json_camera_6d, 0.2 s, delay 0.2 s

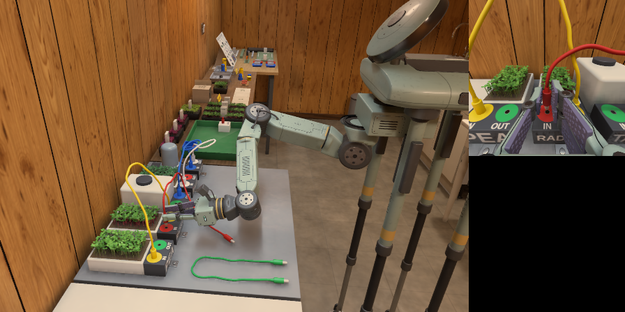R -198 179 1087, -98 14 16, 9 -45 89, 14. Base. Camera 751, 2 -89 -45
{"arm": {"position": [-0.198, 0.179, 1.087], "rotation": [-0.197, -0.883, -0.425, 0.087, -0.448, 0.890], "gripper": 0.014}, "base": [0.000, 0.000, 0.000]}

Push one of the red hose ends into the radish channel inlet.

{"arm": {"position": [-0.199, 0.186, 1.092], "rotation": [-0.189, -0.884, -0.427, 0.087, -0.448, 0.890], "gripper": 0.000}, "base": [0.000, 0.000, 0.000]}
